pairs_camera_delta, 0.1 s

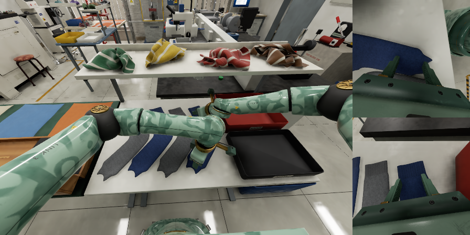R 130 -35 675, -27 2 96, 92 -28 27, 52. L 96 174 493, 0 67 74, -55 62 -56, 61. Base. Head -3 48. Camera 503, 0 -67 -74

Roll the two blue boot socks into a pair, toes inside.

R: position x=+0 y=-2 z=+1 rotation rx=+0.2 ry=+0.0 rz=+0.1 | L: position x=+1 y=+1 z=+1 rotation rx=+0.0 ry=+0.1 rz=+0.4 | base forward=+0 left=+0 turn_left=+0.0 | head pan=-0.1 tilt=+0.1
